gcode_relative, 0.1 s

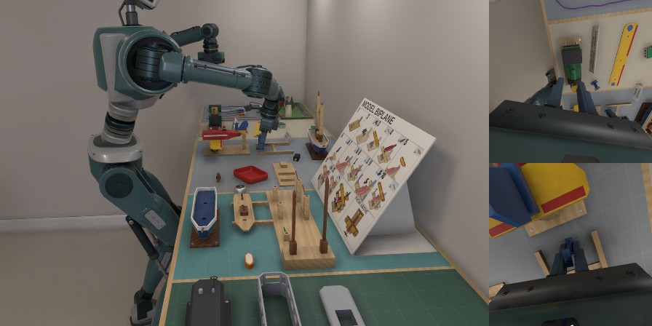R 469 -17 17, -21 10 -97, 43 90 0, 13. L 385 349 231, -1 0 -100, 80 -59 0, 26. Base. Camera -113 -1417 500, 32 88 -34, 94 -35 -2

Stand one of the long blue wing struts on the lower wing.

T1 G91 G1 X-0.1 Y-0.1 Z14.8 A0.0 B0.0 C0.0 S8.7
